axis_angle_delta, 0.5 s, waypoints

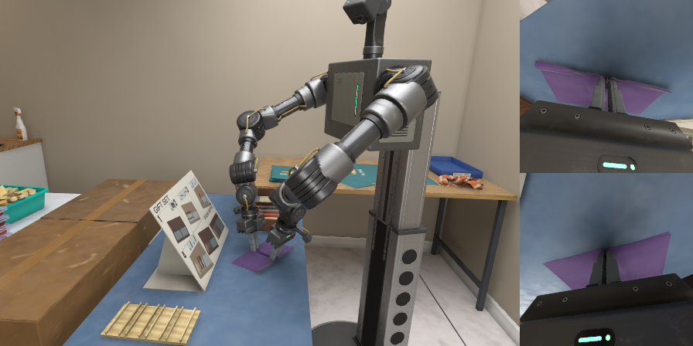R 437 -34 15, -11 14 -98, -76 -65 0, 4. L 378 37 16, 20 -24 -95, 77 64 0, 8. Base. Camera 649 1074 622, -20 -94 -27, -98 20 1

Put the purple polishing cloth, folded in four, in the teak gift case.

right position: 0.1 -0.1 2.5; rotation: -0.91 -0.01 -0.42 0.2; gripper: 0.5
left position: 0.0 0.1 2.5; rotation: 0.67 0.72 -0.18 0.1; gripper: 0.6
base: 0.0 0.0 0.0
